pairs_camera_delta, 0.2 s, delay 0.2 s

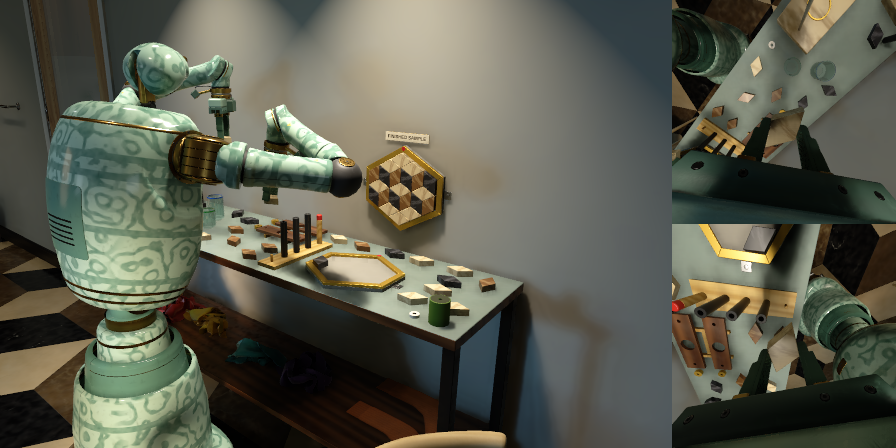R -186 -83 1433, -17 93 34, -33 27 -90, 37. L -379 -301 1707, 0 96 29, 17 -29 94, 37. Base. Camera 1305, 0 -96 -29

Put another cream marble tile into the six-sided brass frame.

R: position x=+0 y=+0 z=+0 rotation rx=+0.1 ry=+0.0 rz=-0.1 grip=-10 | L: position x=+0 y=+0 z=+0 grip=-8 | base forward=+0 left=-112 turn_left=-0.2
